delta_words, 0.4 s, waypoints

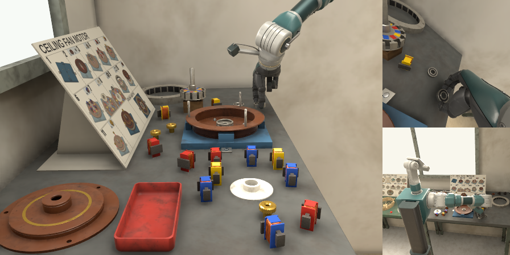R 196 300 1030, 0 100 -1, 5 1 100, 28, tips 15 24 124, 24 67 126, 6 66 125, -10 40 64, -21 39 57. Base. Camera 332, -1 34 94, 100 4 0

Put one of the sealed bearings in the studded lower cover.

R left 50 up 70 near 70 tipaway 0 close 15t501514496i499493498m500492498r500500497l501501497 B500500500
